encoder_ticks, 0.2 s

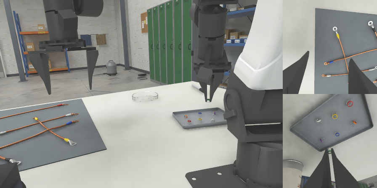R joints -12 -17 135 41 95 14, 286 -351 901, 32 -15 -93, 44 90 1, 7. L joints 52 34 62 84 89 57, 270 -35 964, -2 -1 -100, -8 100 -1, 75. Camera -141 -97 1042, 95 -19 -26, -21 -98 -6
1915,1852,3587,2519,3128,2205,7,2642,2437,2751,3006,3061,2693,75

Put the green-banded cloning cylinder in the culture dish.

1990,1942,3503,2515,3132,2216,5,2642,2437,2751,3006,3061,2693,75
